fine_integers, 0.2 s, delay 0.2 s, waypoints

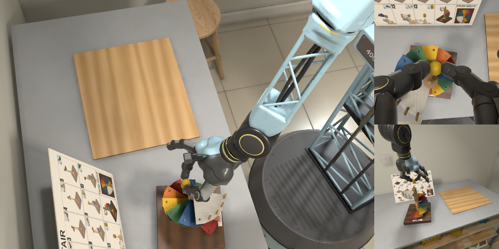R 718 -15 311, 45 -18 -88, -32 -95 3, 13, tips 0 -21 175, 30 95 176, 0 15 178, -30 95 176. Camera 987 344 1433, -27 -39 -88, -88 47 6
71832,-1457,31113,29022,-4640,7346,1295,0,-2083,17496,3034,9479,17596,0,1542,17753,-3034,9459,17595

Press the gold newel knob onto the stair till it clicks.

69712,-337,30913,29028,-4636,7347,0,0,-121,16701,3034,9485,17590,0,-1461,16250,-3034,9490,17557
